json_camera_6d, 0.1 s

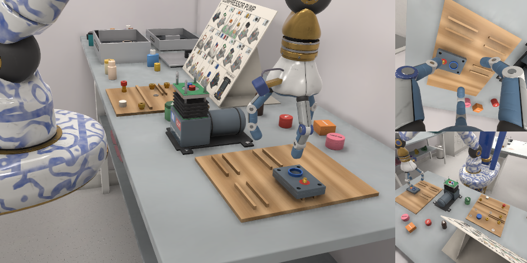R 157 11 741, -5 90 43, -21 -44 88, 82, tips 0 -49 146, 42 24 146, -43 24 147. Base. Camera 406, 3 -92 -40
{"arm": {"position": [0.157, 0.011, 0.741], "rotation": [-0.977, 0.047, -0.209, -0.208, -0.435, 0.876], "gripper": 0.082, "thumb": [0.000, -0.049, 0.146], "index": [0.042, 0.024, 0.146], "middle": [-0.043, 0.024, 0.147]}, "base": [0.000, 0.000, 0.000]}

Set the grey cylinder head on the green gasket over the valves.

{"arm": {"position": [0.181, 0.031, 0.729], "rotation": [-0.950, 0.096, -0.298, -0.311, -0.400, 0.862], "gripper": 0.083, "thumb": [0.000, -0.049, 0.146], "index": [0.042, 0.024, 0.146], "middle": [-0.043, 0.025, 0.146]}, "base": [0.000, 0.000, -0.001]}
